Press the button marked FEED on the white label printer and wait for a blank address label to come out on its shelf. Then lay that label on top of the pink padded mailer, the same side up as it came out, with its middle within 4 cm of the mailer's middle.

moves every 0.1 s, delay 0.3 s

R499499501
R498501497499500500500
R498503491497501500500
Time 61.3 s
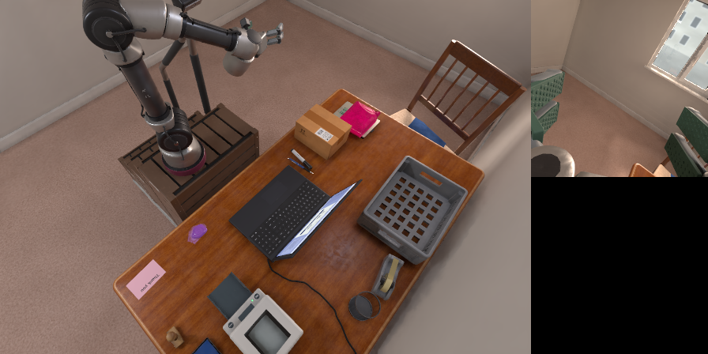C559 R499665508538512592592485464112

R497508480495503500500
R497514467492505500500
R496518457489507501500
R495521452487508501500
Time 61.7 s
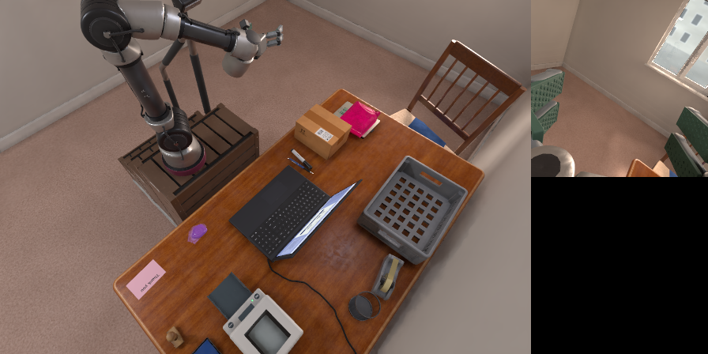C559 R498666507538514591592485464112

R495522450486508501500
R496523449486509501500
R496523449486509501500
R495523449485509501500
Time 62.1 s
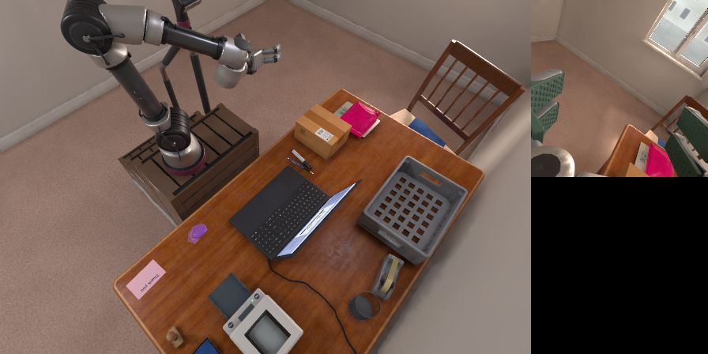C559 R497674487547529584588479458112

R495523448485509502500
R496522448485510502496
R496523448485510502500
R496522448485510502491
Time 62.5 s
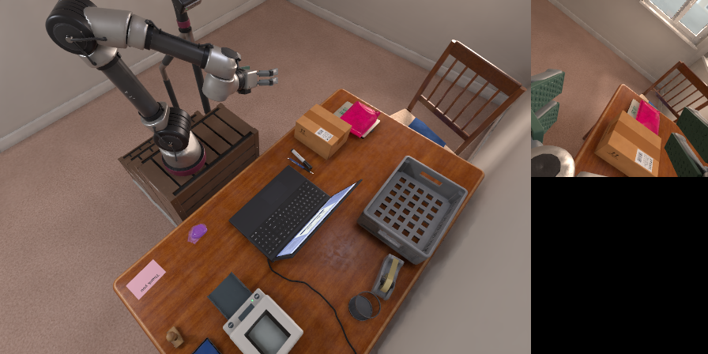C559 R495684464555544570583471453112

R495522447485510502500
R495521447485511503489
R494521447485511503500
R494521447485510503494
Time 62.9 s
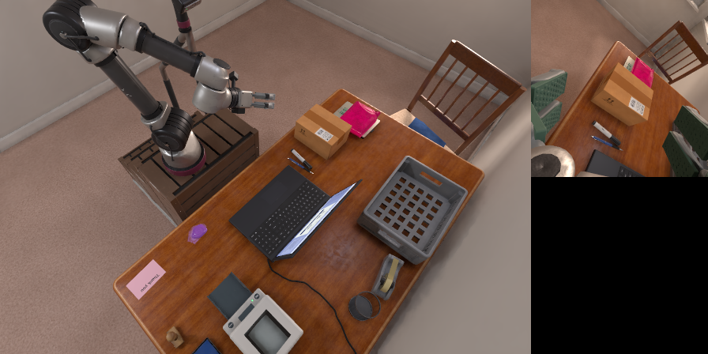C559 R493694442562558552577463449104

R494520446485509503500
R493519446485509504494
R491518445486509504500
R491517445486509504494
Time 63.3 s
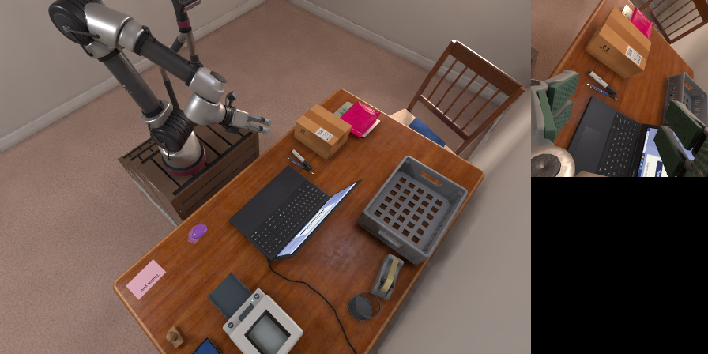C559 R491703419566569531572455446092

R491516445487509504500
R491516446487508505494
R491516445488507505500
R491515445489507505495
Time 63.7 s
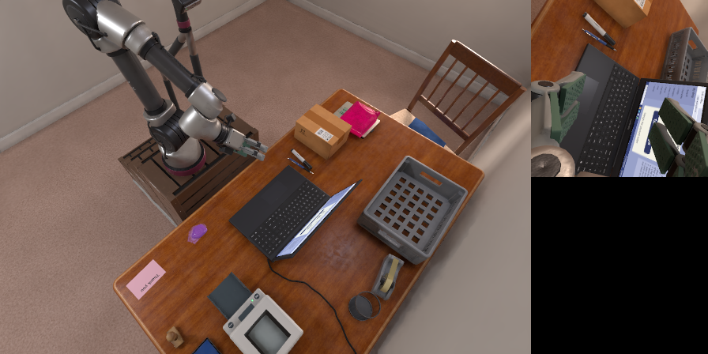C559 R488710396565575510568449447081

R490515445490506505500
R489516446491506505494
R489516446491505505500
R489516447492504505494
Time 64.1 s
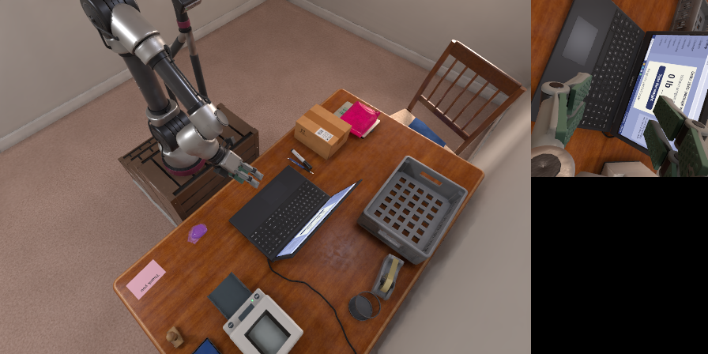C559 R485716375561579494566445449070

R489516447493504504500
R489516447494503504496
R489516446495503504500
R489516446496502503500
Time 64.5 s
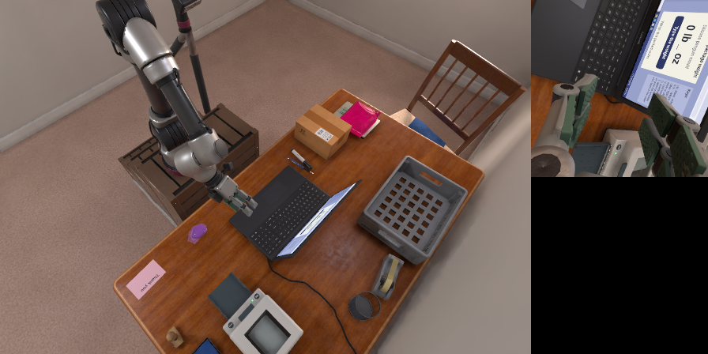C559 R480724349554582480567444451058

R489516447496501502500
R490517447496500501500
R490517447496500500500
R490516447496500500500
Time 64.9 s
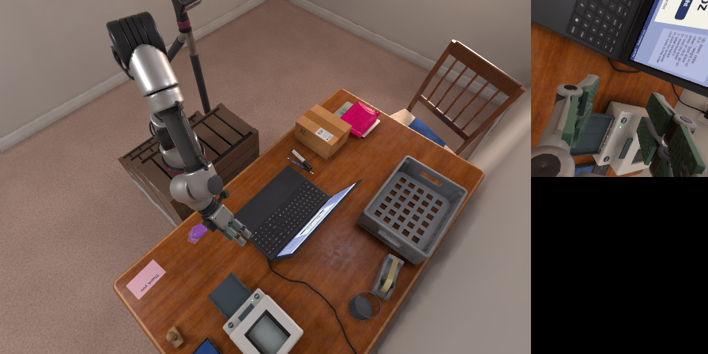C559 R475732326550583474568444452054

R490515450496499499500
R491515454
R493512464497500499500
R496507476497500499500
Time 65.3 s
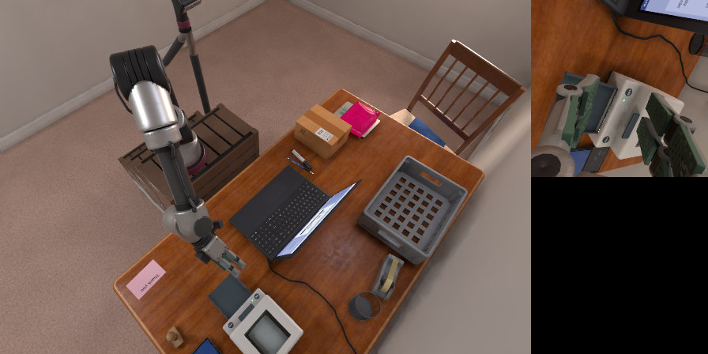C559 R471740304550582471569442456054

R498503488
R499500495
hold
hold
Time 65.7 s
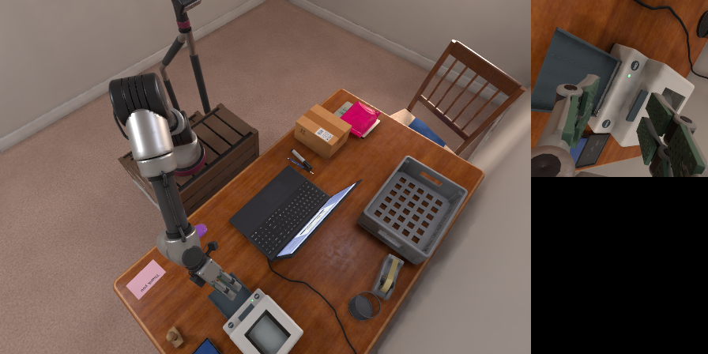C559 R469744291551580469568440458054

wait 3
R501497503
hold
R500497502
hold
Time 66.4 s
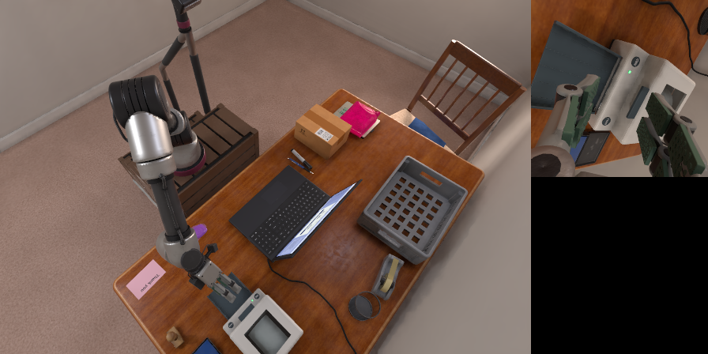C559 R468745289551580469568440458054

hold
R500500496500501500460
R499503490500502500460
R498508482500504500460
R498511475499506500500
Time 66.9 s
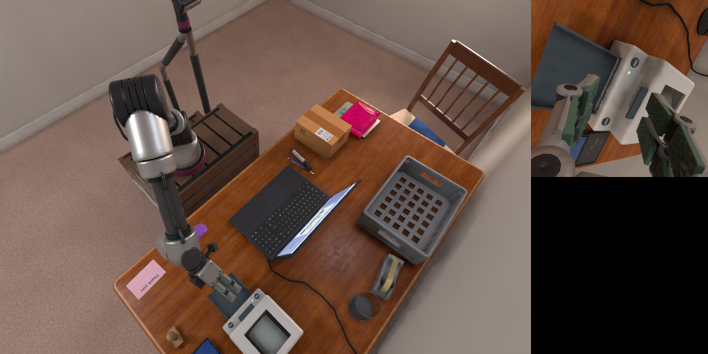C559 R469744290551580469568440458054

R498512472499507500460
R497512471500508500464
R497512471500507500500
R497512471499507500500
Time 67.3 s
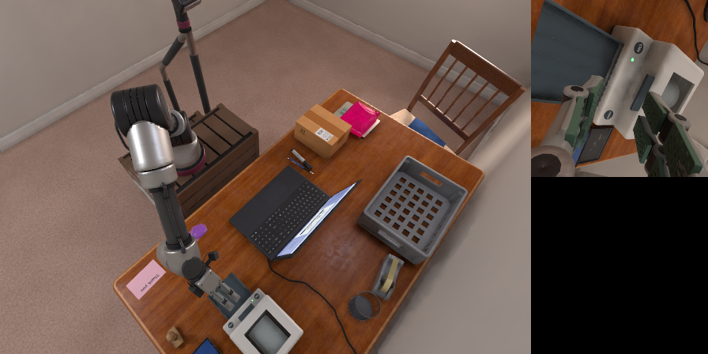C559 R468748282550580466566440455036

R498510477499506500500
R500509484499504500500
R501509490499503500500
R502510495
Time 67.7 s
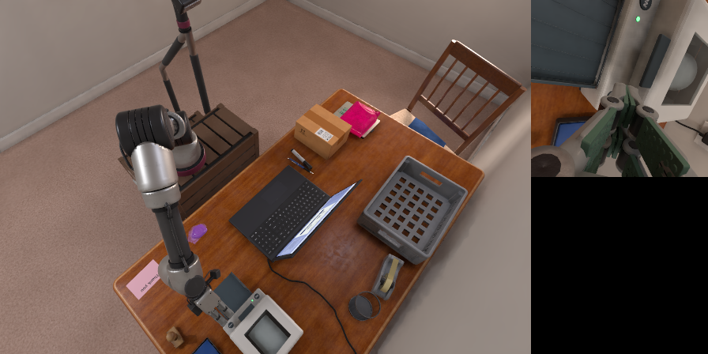C559 R467754269546580461561440448000

R502508497
R502507499
hold
R501500501
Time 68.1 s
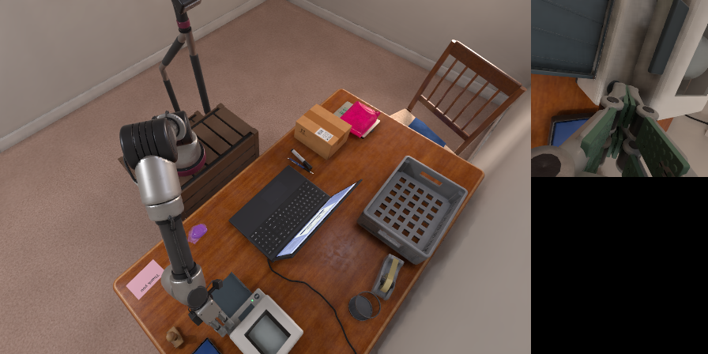C559 R467759264544580459558440445000

hold
hold
R500495502
R498489504499500500510
R494483512498499499507
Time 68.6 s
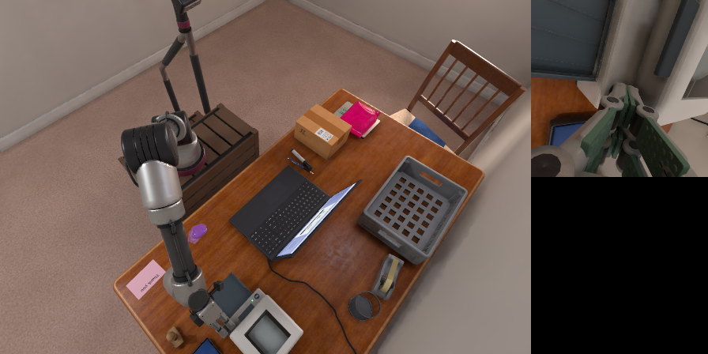C559 R468761263544580459558440445000

R491482520497499497510
R489487527496499495500
R489493532495498493518
R488498536494498492500
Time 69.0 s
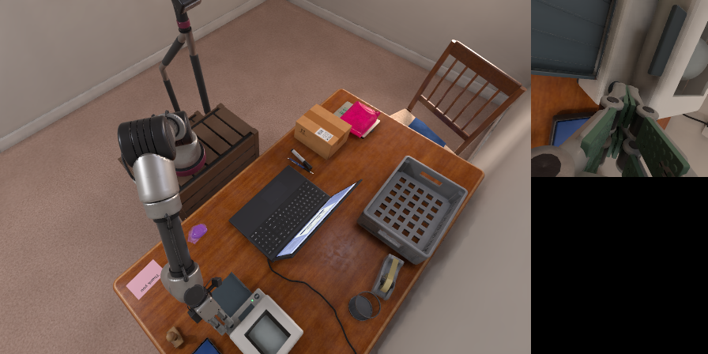C559 R467758265545579458558439447000

R487499539493497491510
R486500542493497490500
R485500544492497489510
R484500545491497489500
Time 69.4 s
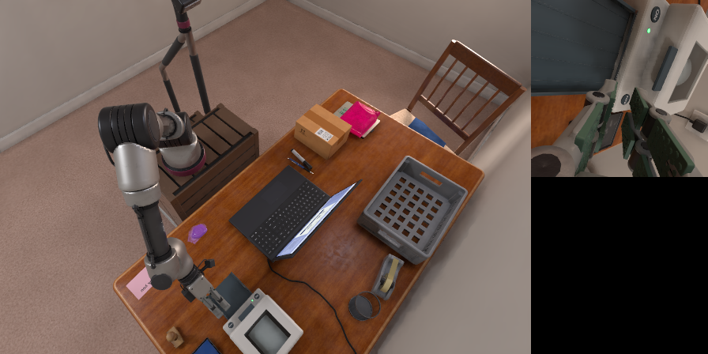C559 R461755280553570453553429453022

R485500544491497490507
R487500540493497491500
R489500535494498492503
R492500526495498493500
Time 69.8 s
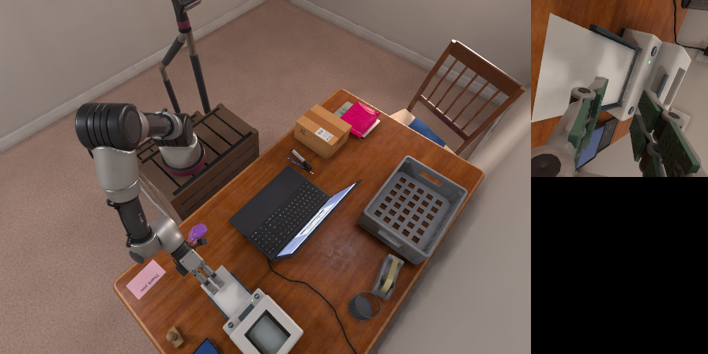C559 R455755295562558448544419463037

R495499517497498495500
R497499509
hold
hold
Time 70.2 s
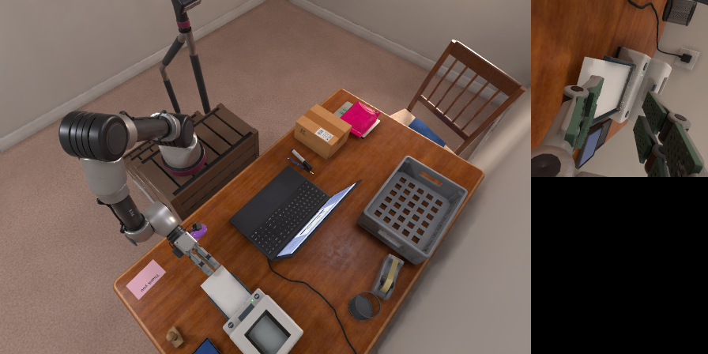C559 R450756310570545444535411472047

hold
R500500501498500499500
R498503501497500497500
R496508500495500494500
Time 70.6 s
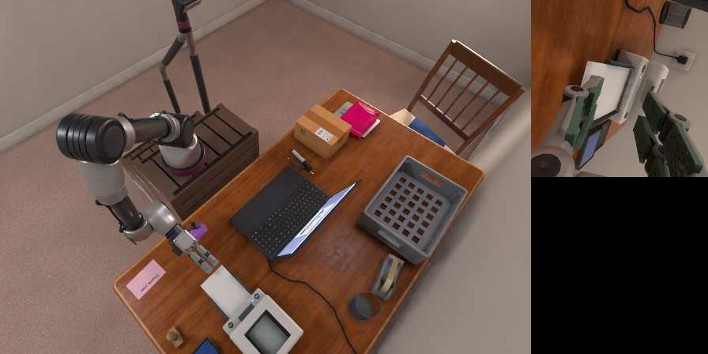C559 R450756311571544445535410473047

R494512500493500491500
R492516499492500488500
R491518498490500487500
R492518498490500487500
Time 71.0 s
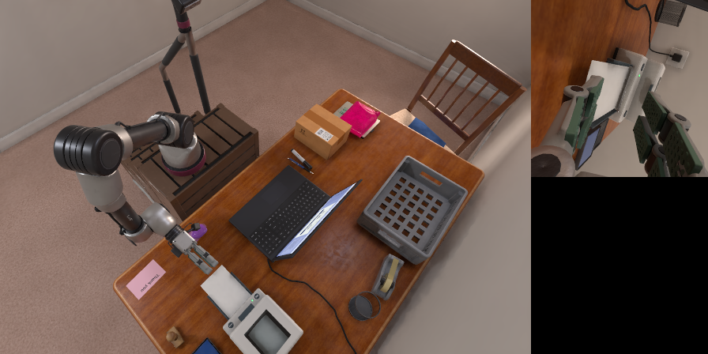C559 R448759311573537443529407478047

R494515498491500488500
R503510493493500492500
R510505489496501495500
R513500490
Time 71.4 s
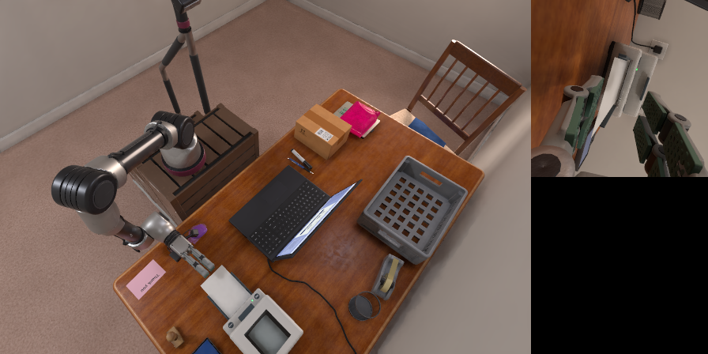C559 R445767310578515440512401490047

R510498493
R506497496
R502498500
hold
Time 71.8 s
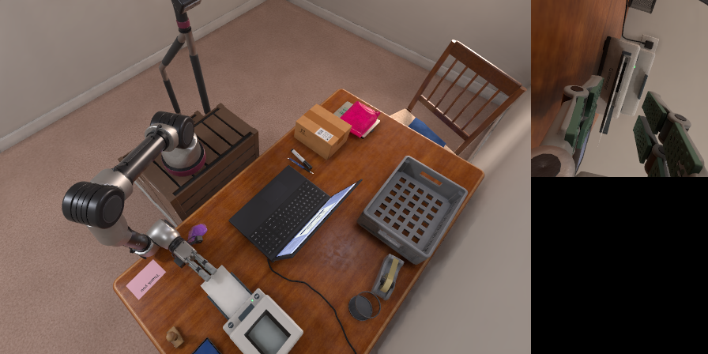C559 R449769306579507439505400495047

R499499501500500500460
R500498501500500500460
R500498501499500500460
R500498502499500500460
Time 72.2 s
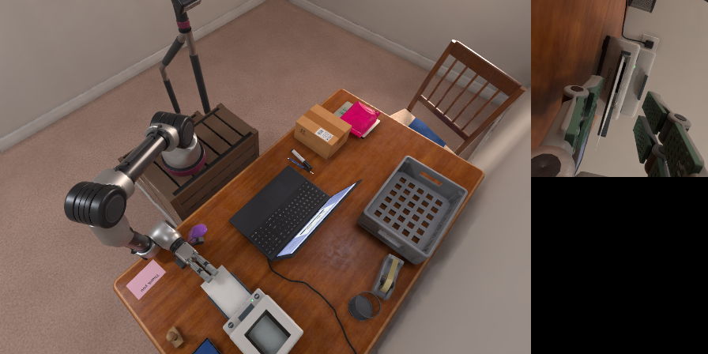C559 R450769305579507438505400495047

R500499501500500500474
R500498501
hold
hold
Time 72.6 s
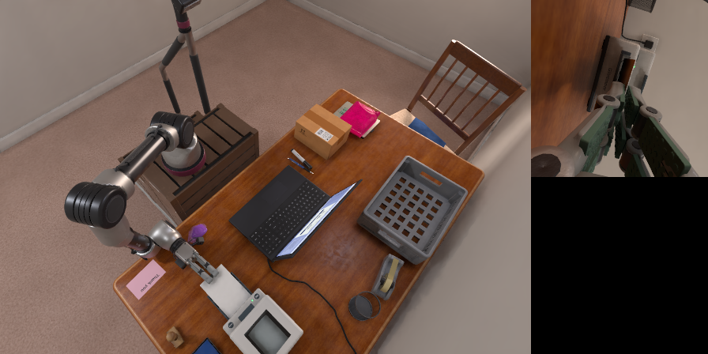C559 R450769305579507438505400496003

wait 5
R499499501
hold
hold
hold
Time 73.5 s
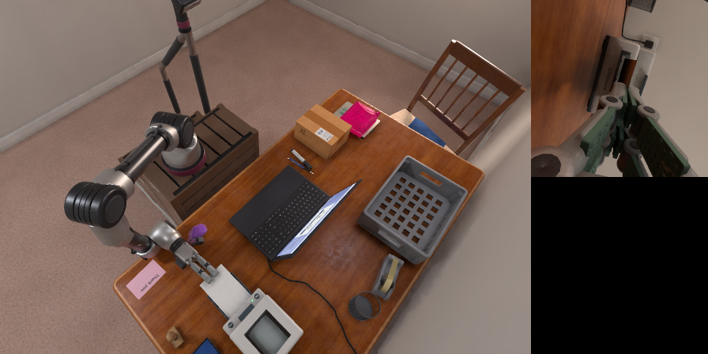C559 R450769305579507439505400495000

R499493503
R497487504
R497479504503500503500
R497473504506500506500
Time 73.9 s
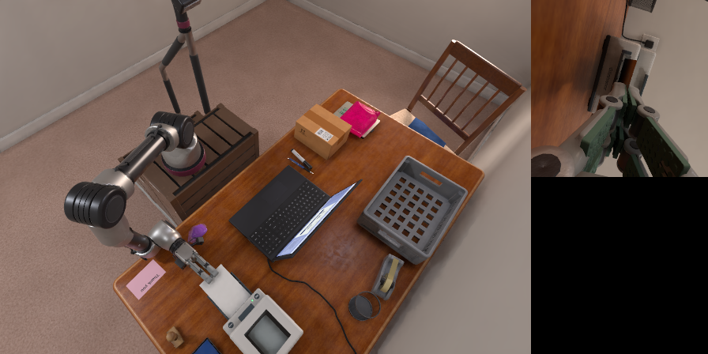C559 R450769305579507439505400495000

R498471503508499509500
R499474502508499509500
R500480502506500507500
R500487502504501505500
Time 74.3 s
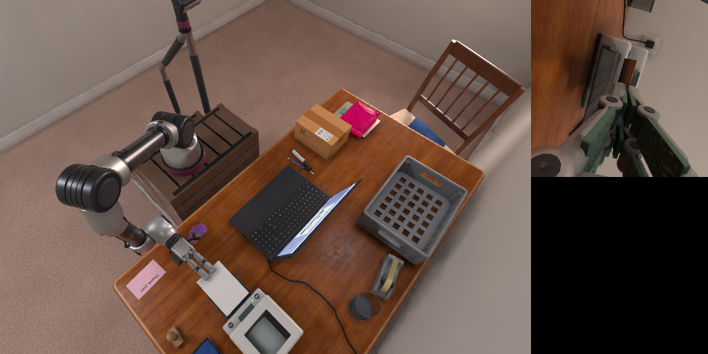C559 R448760306578515439511401489000

R500493501
hold
hold
hold
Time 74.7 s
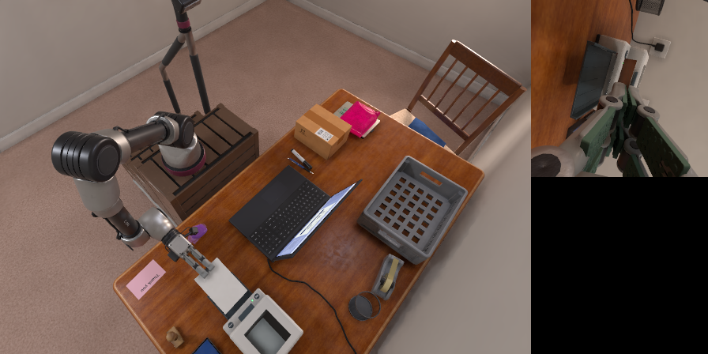C559 R448753306576527441520404481000

R501493505501499502500
R503486510503499504500
R508477518505499508500
R513471525507499512500
R519469532508500516500
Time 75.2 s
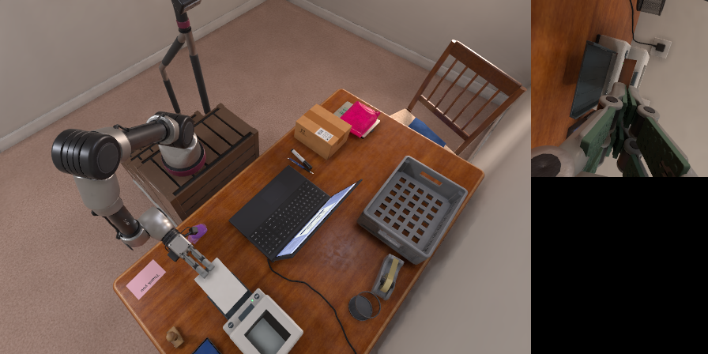C559 R448753306576528441520404481000

R523470537508501517500
R527473540508502517500
R529475542507503515500
R531477542505503513500
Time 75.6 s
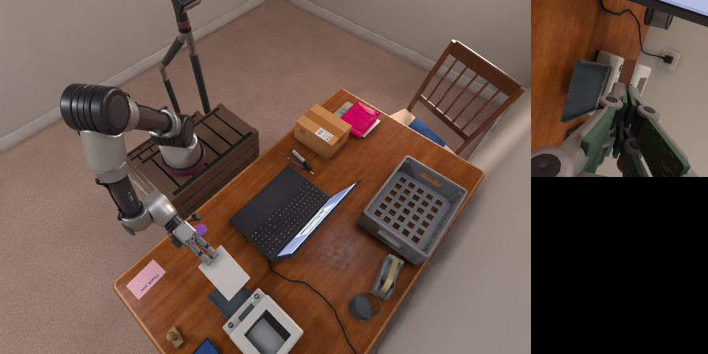C559 R452744314572542445533409474000

R533479542504503510500
R535482541504502508500
R535485541504502506500
R536487541504501504500
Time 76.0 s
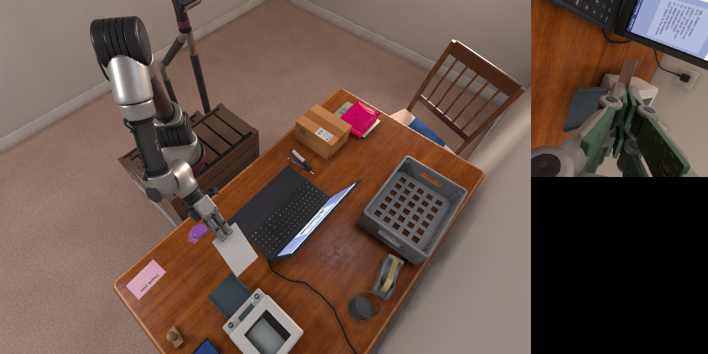C559 R466731333555565447553424463000

R537490542504501503500
R538493542504500502500
R539496543505499502500
R539497544504499502500
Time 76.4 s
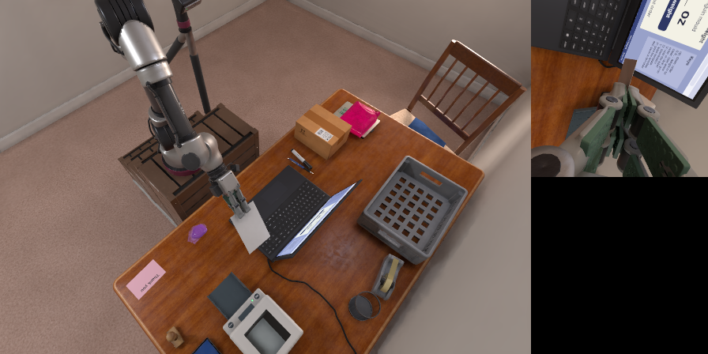C559 R481724351546572449559432456000

R539499545504499502500
R538499544504498501500
R538499544503498501500
R537499545502498501500
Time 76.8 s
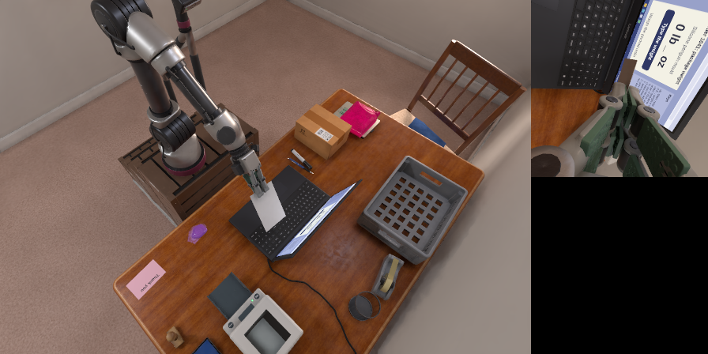C559 R497721369543577452561436452000

R537499545502498502500
R537499544
R537499544501498500500
R537499544500498500500
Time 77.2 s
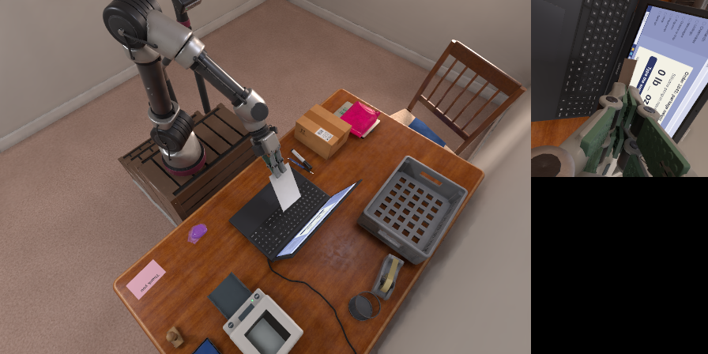C559 R511721386542579455562439451000

R537499544499498499500
R538499544499498498500
R538498544498498498500
R537498544498498498500
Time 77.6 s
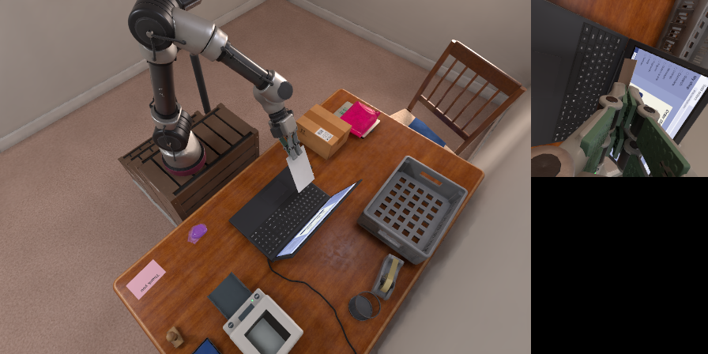C559 R528720407541580457564441452000

R537499544497499497500
R537500543497499496500
R537501543497499495500
R536501543496499495500
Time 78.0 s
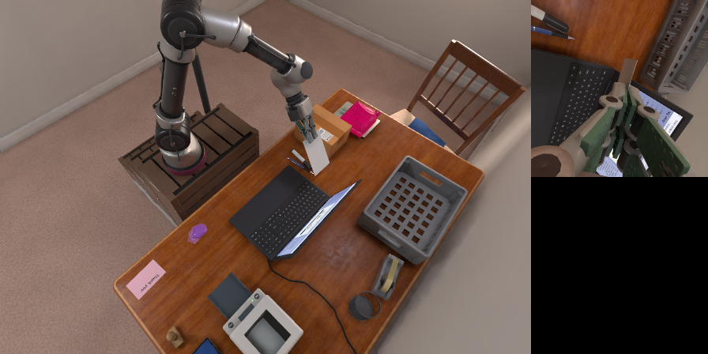C559 R544720426544578455564438455000

R536503543495499494500
R536505543495499493500
R535506543495498493500
R534508544495498493500
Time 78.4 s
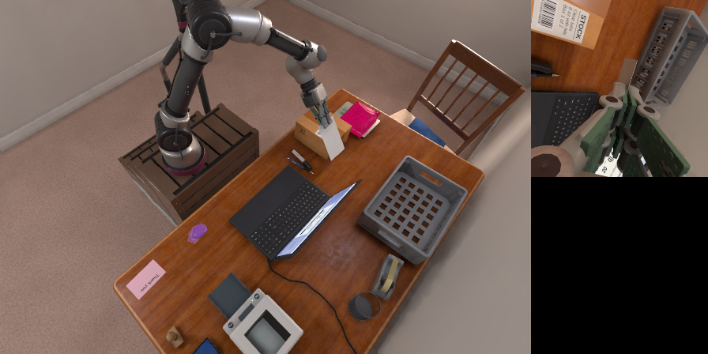C559 R557720443547574452561433458000

R534510544495499492500
R533512544494499491500
R531514544494499490500
R529516545494499489500
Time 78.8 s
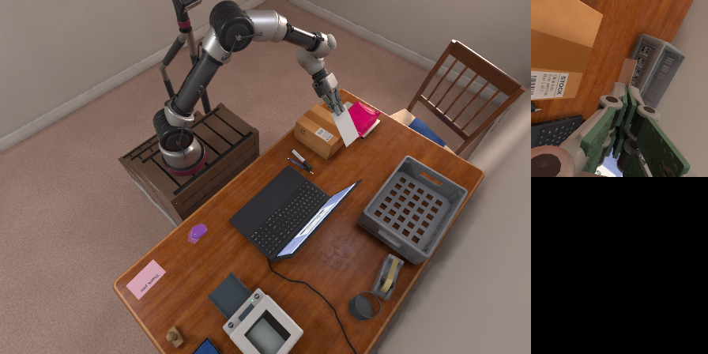C559 R575724464554565447555425464000

R528518544495498489500
R526522544495498488500
R523524543496498488500
R519526541497498488500
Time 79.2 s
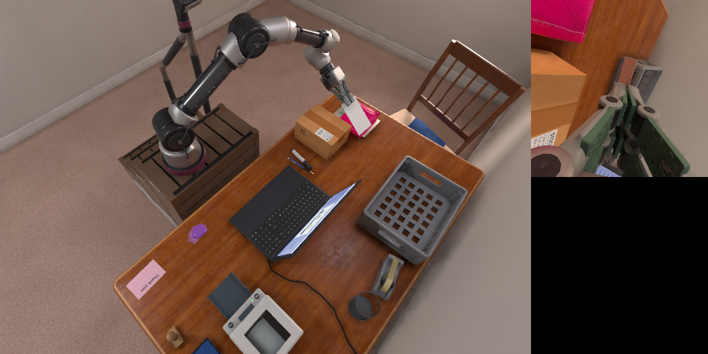C559 R588730483562553442545416470000

R516524536497498489500
R510519526498498491500
R505512515499499494500
R502504506
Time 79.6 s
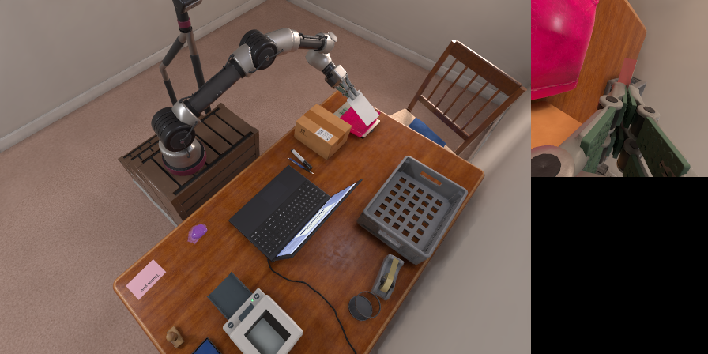C559 R597739499569541441533409475000

hold
hold
hold
hold
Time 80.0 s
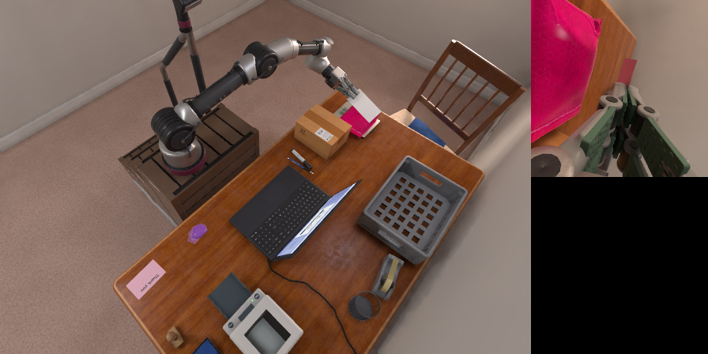C559 R601747509574533441524405478000

hold
R498498498
hold
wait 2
R500504499499500498500
